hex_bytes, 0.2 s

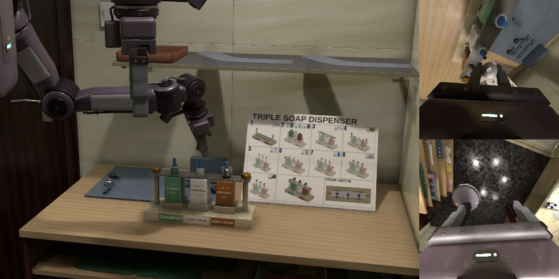R -103 183 851, 0 100 0, 16 0 -99, 110. L -15 505 1654, 17 94 30, -26 -25 93, 32. Base. Camera 721, 0 28 96, 100 -1 0

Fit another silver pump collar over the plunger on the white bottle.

8008008008008008000007FF7E37F97A68559AFBF4800800800
